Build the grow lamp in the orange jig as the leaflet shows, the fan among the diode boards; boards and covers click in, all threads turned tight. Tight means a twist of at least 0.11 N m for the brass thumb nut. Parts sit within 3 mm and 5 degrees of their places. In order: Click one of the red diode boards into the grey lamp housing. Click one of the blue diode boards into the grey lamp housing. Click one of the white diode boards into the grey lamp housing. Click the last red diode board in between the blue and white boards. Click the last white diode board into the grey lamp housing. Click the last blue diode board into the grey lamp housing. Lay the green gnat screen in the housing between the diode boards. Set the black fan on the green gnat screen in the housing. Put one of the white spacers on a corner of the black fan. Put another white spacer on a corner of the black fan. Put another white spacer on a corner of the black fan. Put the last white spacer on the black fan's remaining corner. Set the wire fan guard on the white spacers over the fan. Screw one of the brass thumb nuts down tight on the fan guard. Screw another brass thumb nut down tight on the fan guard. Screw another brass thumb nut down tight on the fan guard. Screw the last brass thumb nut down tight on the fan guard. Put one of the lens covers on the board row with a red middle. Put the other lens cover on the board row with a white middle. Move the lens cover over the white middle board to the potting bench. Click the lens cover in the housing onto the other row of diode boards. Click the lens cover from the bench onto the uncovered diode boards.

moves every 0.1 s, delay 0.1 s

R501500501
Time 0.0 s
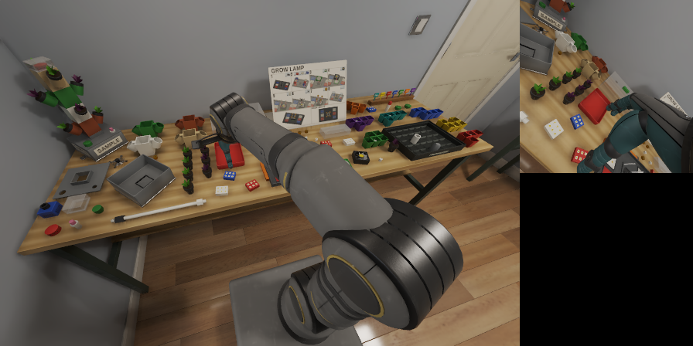C548 R476597357500600500473500596081t513490603i518589604m503590605e529548267

R502504502500503500500t500506501i500494501m500494500
R504510504500507500500t500511501i500489501m500488500
R506517506500513500500t500508501i500488501m500488500
R509523508500518500500t500505500i500496500m500495500
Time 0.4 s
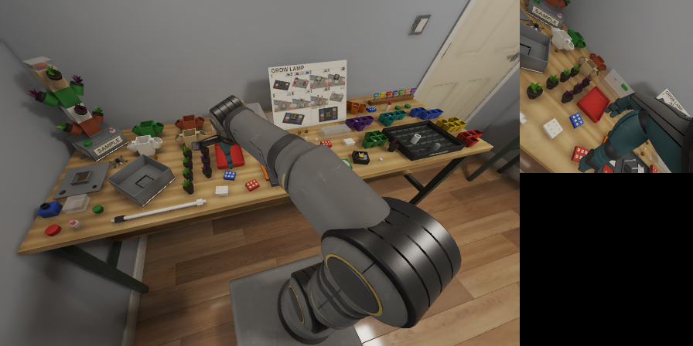C548 R477599358500600500479500598072t513497605i518581606m503582605e529548268

R510526509500521500500t500505500i500497500m500496500
R511526509500522500500t500507501i500497500m500498500
R511525509500522500500t501524499i500485500m500491499
R510524509500522500500t500505500i500497500m500498500
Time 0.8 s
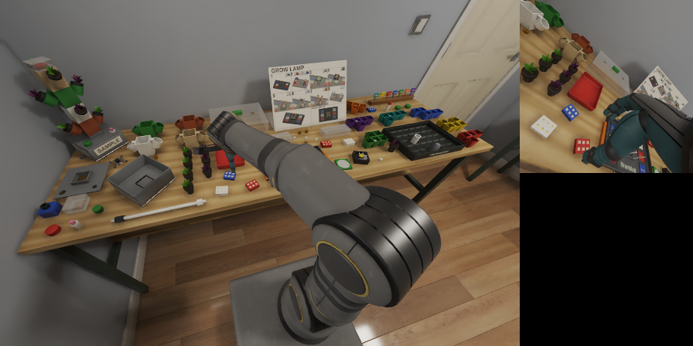C548 R481609361500600500508500600055t513507605i518573606m503575605e527548272

R510523509500522500500t501520497i500488499m500492499
R510521509500522500500t499489500i500507500m500503501
R511519509500522500500
R511518510500522500500i500509500m500505500
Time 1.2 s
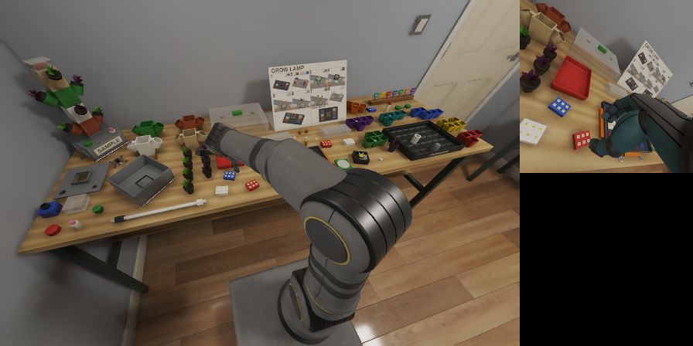C548 R485617364500600500535500594050t513510605i518572606m503574606e525548280

R511516510500522500500
R511514509500522500500
R511510509500522500500
R511507509500522500500
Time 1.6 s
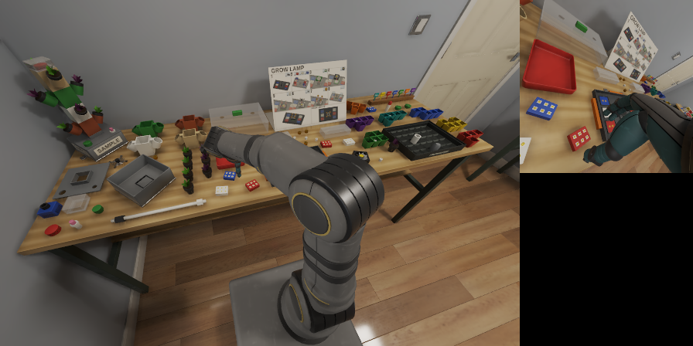C548 R489623367500600500560500580060t512504605i518576605m503576605e522550288

R510505509500522500500
R510503509500522500500
R509506508500519500500
R508511506500515500500
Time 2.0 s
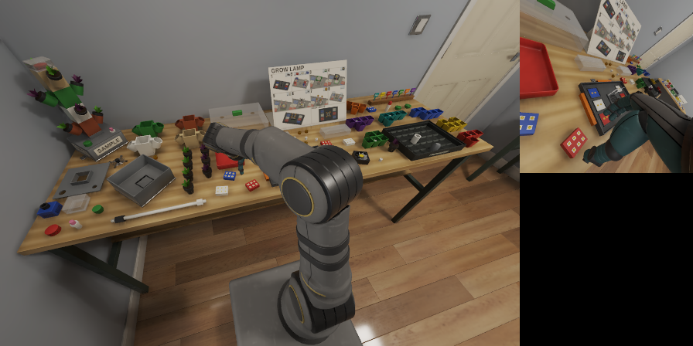C548 R492625371500600500580501561060t512503605i518576605m503576605e520553295

R505512504500509500500
hold
hold
R501500500500501500500
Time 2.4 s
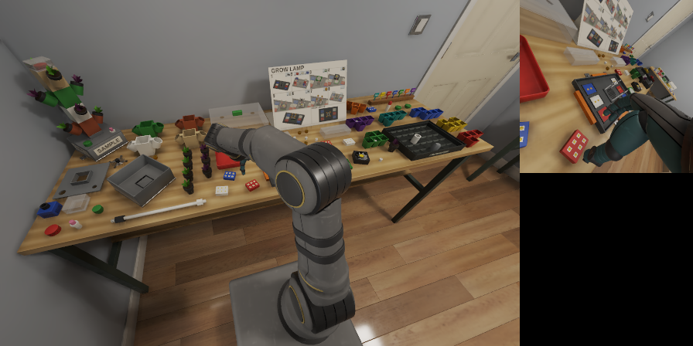C548 R493628372500600500584500554060t512503605i518576605m503576605e519554297

hold
hold
R501501500
R502511499500499500500
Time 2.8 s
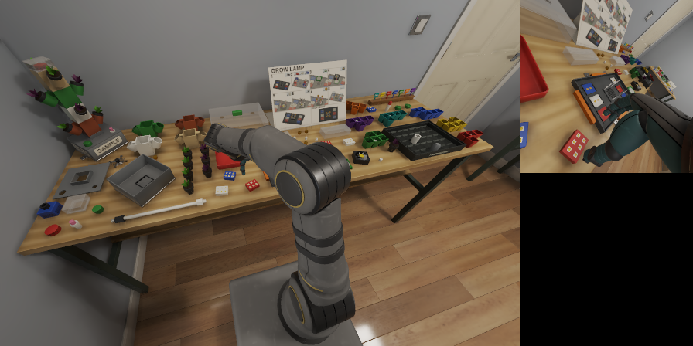C548 R493628371500600500585500553060t512503605i518576605m503576605e519554297

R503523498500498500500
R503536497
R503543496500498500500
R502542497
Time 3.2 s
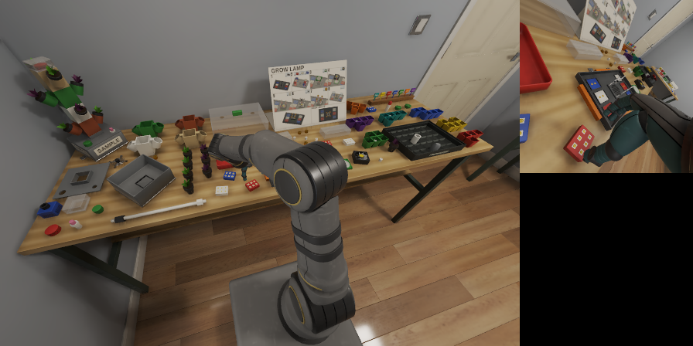C548 R494639370500600500584500555060t512503605i518576605m503576605e518556300

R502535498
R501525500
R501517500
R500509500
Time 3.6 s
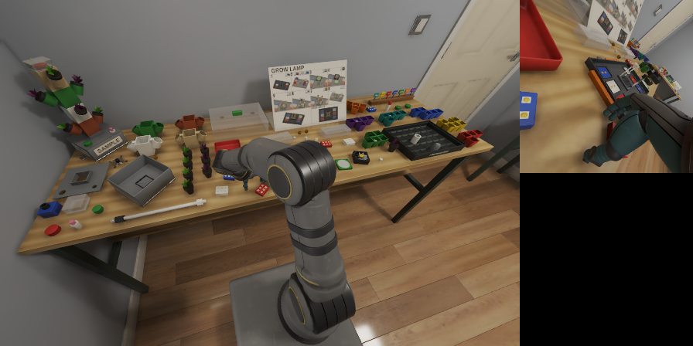C548 R494649370500600500583500556060t512503605i518575605m503576605e516558304

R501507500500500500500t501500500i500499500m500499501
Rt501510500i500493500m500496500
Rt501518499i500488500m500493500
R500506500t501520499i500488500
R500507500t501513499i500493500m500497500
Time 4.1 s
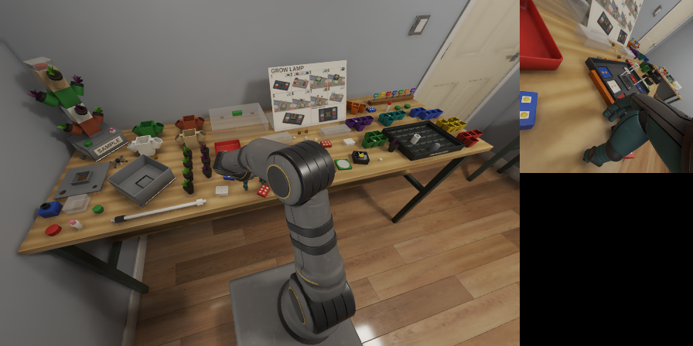C548 R494649370500600501583500556050t512508605i518571605m503570605e516558304

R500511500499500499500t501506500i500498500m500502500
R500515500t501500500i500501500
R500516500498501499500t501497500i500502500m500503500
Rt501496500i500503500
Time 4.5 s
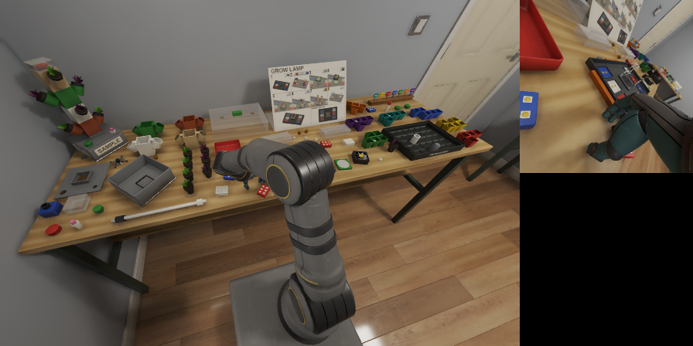C547 R494649371499600501583500555047t512512604i518570605m503572604e515558305

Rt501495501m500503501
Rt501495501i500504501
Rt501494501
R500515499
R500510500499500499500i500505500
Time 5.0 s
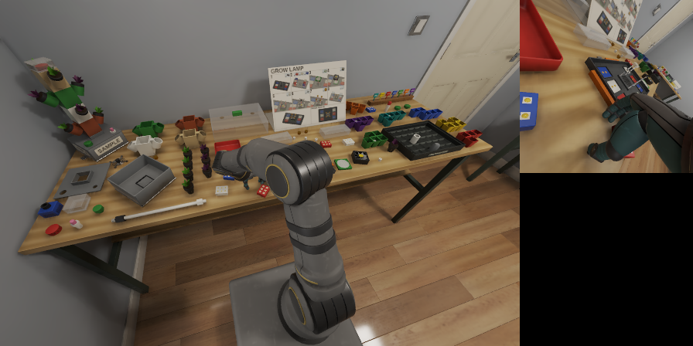C547 R494649371500600501584500555047t511511604i517570605m503572605e515559305

R500503500t501493500
R500494500m500503500
R500483500
R500467500
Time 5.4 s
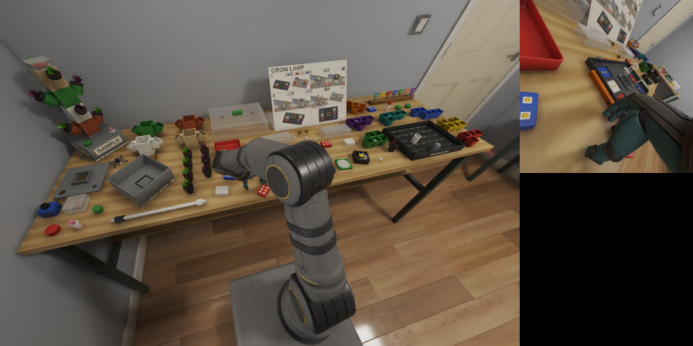C548 R494647370501600500584500555056t512506604i517574605m503575605e516558302

R500455500t500497500i500501500
R500452500
R500466501
hold
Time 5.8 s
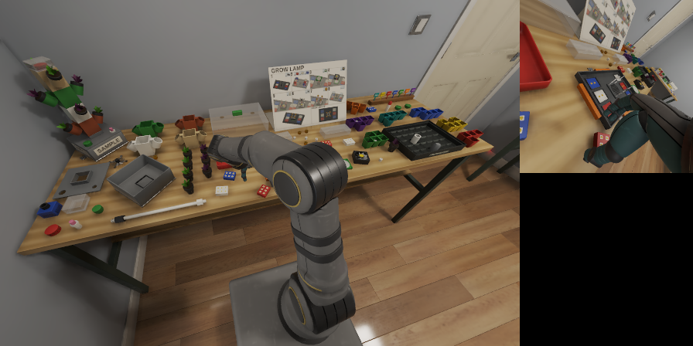C548 R494632370501600500584499555059t512503604i517575605m503575605e518554297

R501497501
hold
R501499500
R501491499500498500500
R503480498500495500500
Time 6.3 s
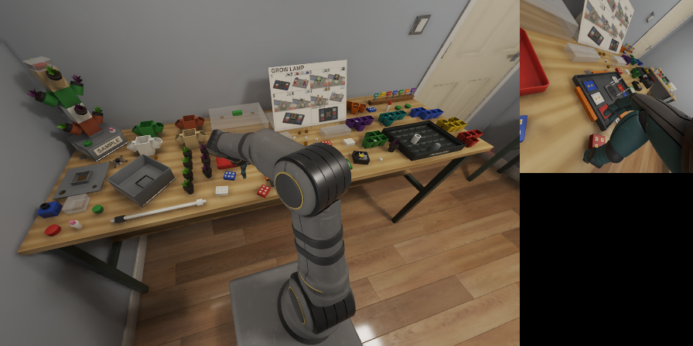C548 R494631370501600500584499555060t512503604i517575605m503575605e519554297

R506477494500490500500
R509481491500485500500
R511489488500481501500
R512495488500479501500
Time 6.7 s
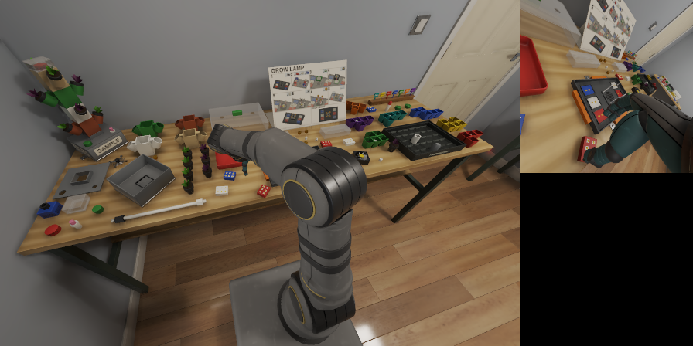C548 R496623368501600500575499566060t512503604i517575605m503575605e523550287

R512499488500479500500
R511502488500480500500
R510506489499483500500
R508511492499486500500
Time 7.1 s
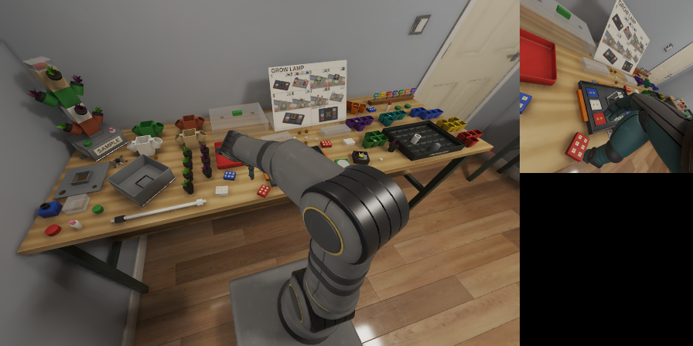C548 R500623363500600500555500583060t512503604i517575605m503575605e527548276

R505511495500491500500
hold
R501502500
hold
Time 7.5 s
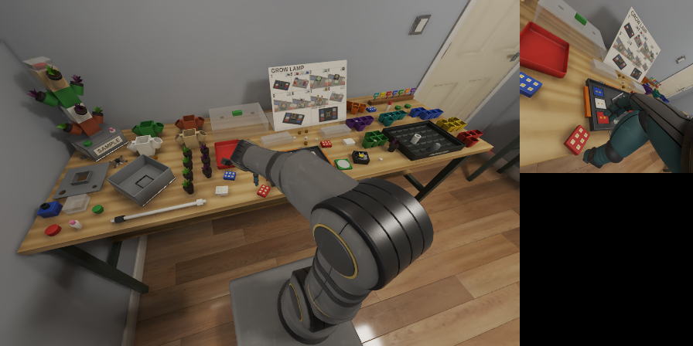C548 R502626361500600500546500589060t512503604i517575605m503575605e527548274

hold
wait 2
R500511502499500500500
R501522503
R501535503
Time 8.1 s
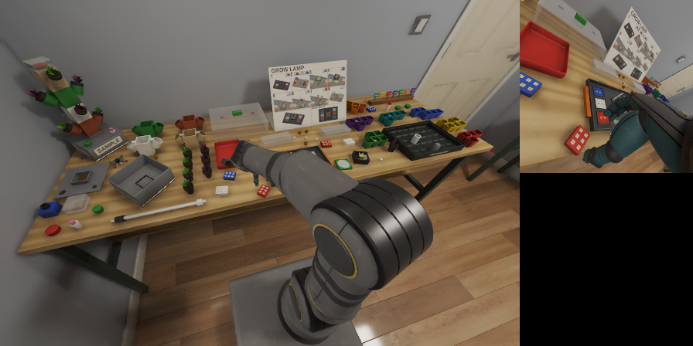C548 R502628361500600500546500589060t512503604i517575605m503575605e527548276

R501539503
R501537502
R501531502
R501523501
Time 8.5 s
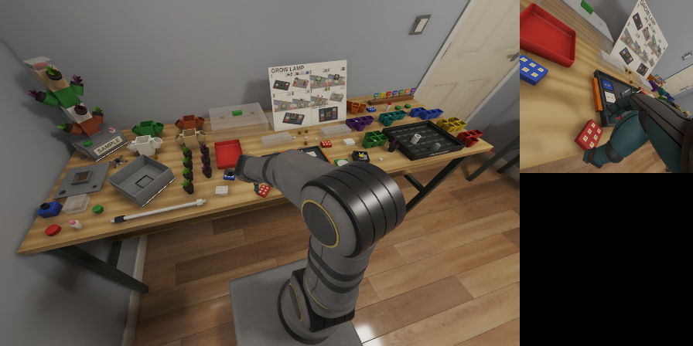C548 R502642362500600499546500589060t512503604i517575605m503575605e525549284

R500516500
R500509500
hold
hold
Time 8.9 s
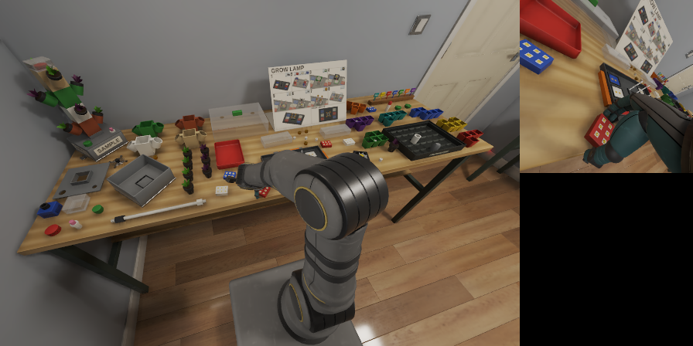C548 R502647362500600499546500589060t512503604i517575605m503575605e524550287

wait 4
R501499501
hold
hold
hold
R501501501t500504500i500497500m500497500
R501502501t500510500i500492500m500492500
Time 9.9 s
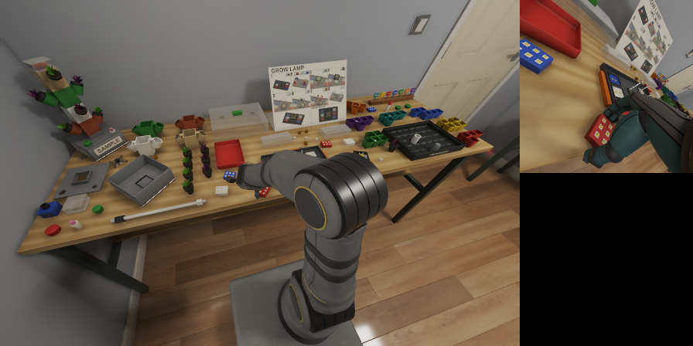C548 R502647362500600500546500589059t512503604i517575605m503575605e524550287

Rt500513500i500488500m500488500
Rt500513500i500488500m500488500
Rt501504500i500498500m500499500
Rt502518497i500491499m500497499
